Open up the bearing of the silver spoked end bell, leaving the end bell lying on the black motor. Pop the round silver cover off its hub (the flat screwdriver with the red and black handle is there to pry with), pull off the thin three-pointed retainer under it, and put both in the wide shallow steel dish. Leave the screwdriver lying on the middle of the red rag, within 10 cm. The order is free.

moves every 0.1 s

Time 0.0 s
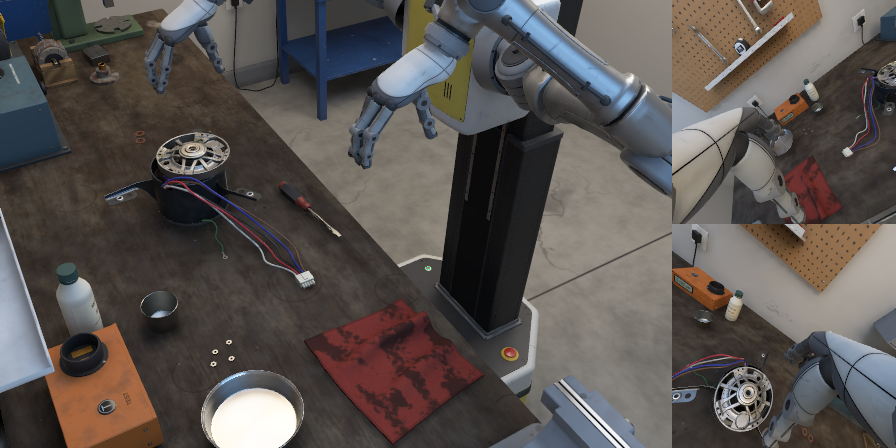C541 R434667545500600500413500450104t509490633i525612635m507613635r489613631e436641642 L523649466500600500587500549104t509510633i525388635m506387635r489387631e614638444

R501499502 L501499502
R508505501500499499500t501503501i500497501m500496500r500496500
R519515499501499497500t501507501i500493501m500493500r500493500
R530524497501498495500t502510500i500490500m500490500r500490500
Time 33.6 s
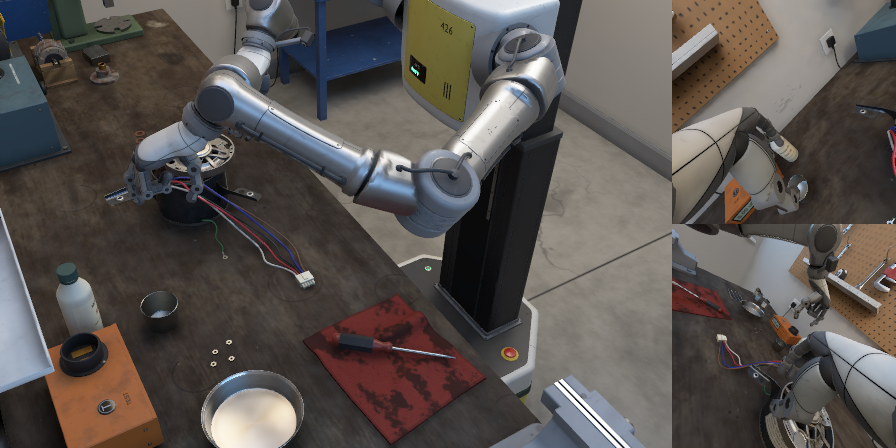C541 R459691543491597479468477408039t514523634i525578636m506578635r488579631e441629659 L433681476493600498597507521043t512490631i516409633m507453580r489457571e538663453

R475497551502504499500e527474553 L497506553500509498500
R475497550501504499500e534462546 L498507552500509498500
R475496550501504499500e536467543 L499507551501508498500
R475496551502504499500e535481543 L499507551501508498500
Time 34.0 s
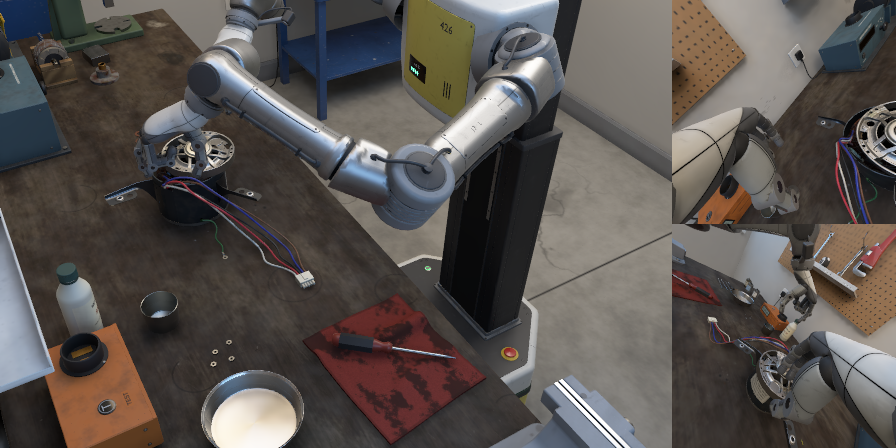C541 R448690564491598480463478410039t514523634i525578636m506578635r488579631e455618681 L432685498496600499600505509043t512490631i516409633m507453580r489457571e530664459

R475497551502504499500 L498507552500509498500
R475497550502504499500 L497508552500509498500
R475497549502504499500e529513539 L498508551501508498500
R476496547502504500500e528519537 L499510548501507499500
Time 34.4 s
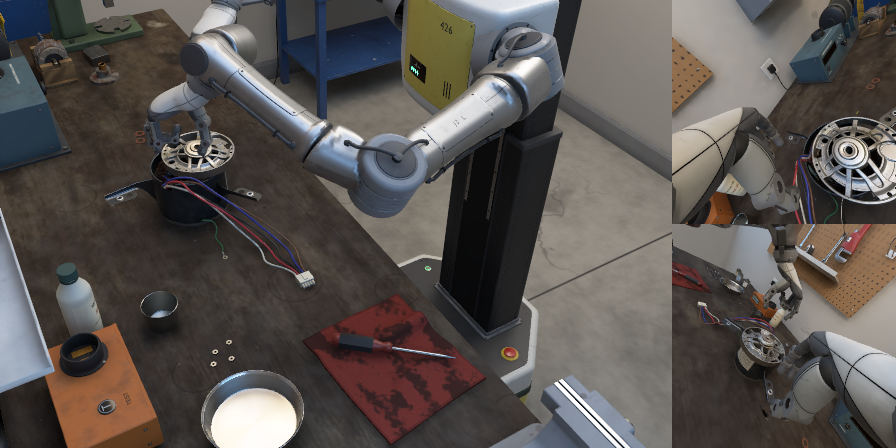C541 R438689583492598482458480411039t514523634i525578636m506578635r488579631e469620700 L431688517498600499600502498043t512490631i516409633m507453580r489457571e521665467

R478497544502504500500e525518530 L499512543501506499500
R482497537502503500500 L500515537500504499500
R490498522 L501516530500503500500e488513517
L501515523e492512512
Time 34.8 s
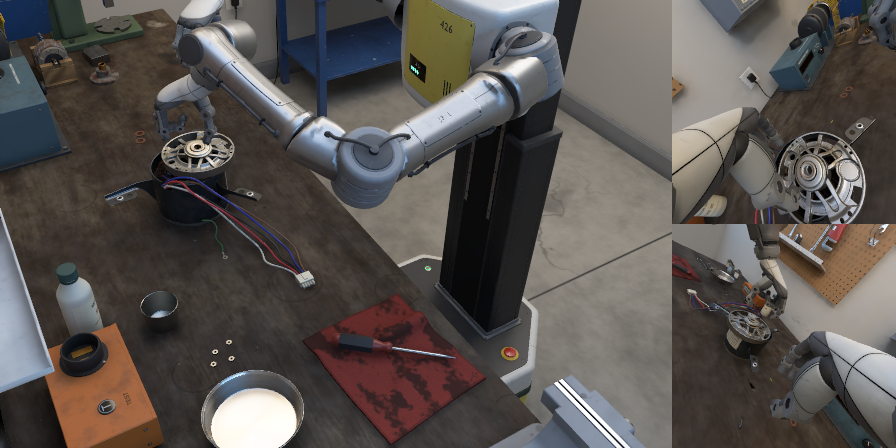C541 R429689601492598483454481413039t514523634i525578636m506578635r488579631e479626711 L430694537500600499599500490043t512490631i516409633m507453580r489457571e514669475

L501509511e495508508
L502502503e498503503
hold
L502499500
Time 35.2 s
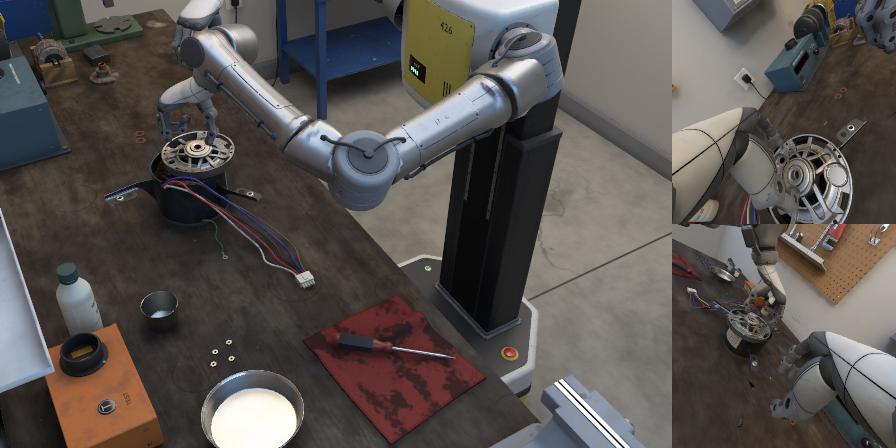C541 R429689600492598484454482413039t514523634i525578636m506578635r488579631e479626711 L430697540500600499599500489043t512490631i516409633m507453580r489457571e513670476

hold
R501499500
L502499498
hold
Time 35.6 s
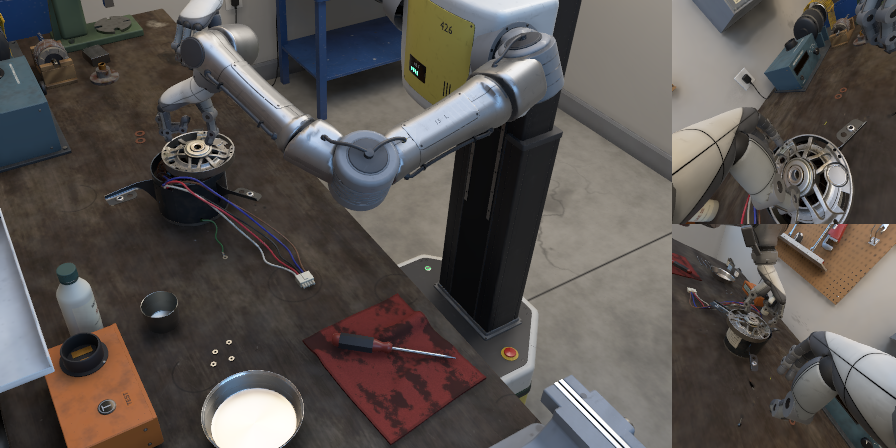C541 R429688601492598484454482413039t514523634i525578636m506578635r488579631e479626711 L430697539500600499599500489043t512490631i516409633m507453580r489457571e514670476

L502499498
hold
hold
hold
L509503501
